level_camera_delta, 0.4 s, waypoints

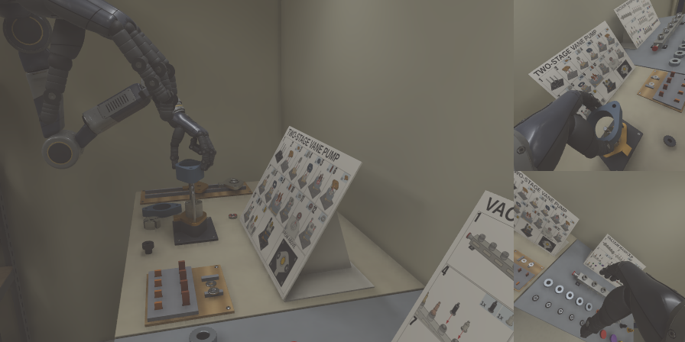R -158 54 440, 0 100 0, 97 0 22, 96, tips 15 -12 123, 21 106 124, 4 106 125, -13 107 122, -28 104 102. L -178 271 1034, -6 96 -26, -97 0 26, 65, tips 15 -7 125, 24 -87 125, 6 -86 125, -10 -43 56, -22 -42 51. Base. Camera 1308, -1 27 96, 100 2 0

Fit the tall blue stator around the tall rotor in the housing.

R500500500500500500500 L500504502501500502485t504458491i498522498m500520496r500500500l500500500 B500500500
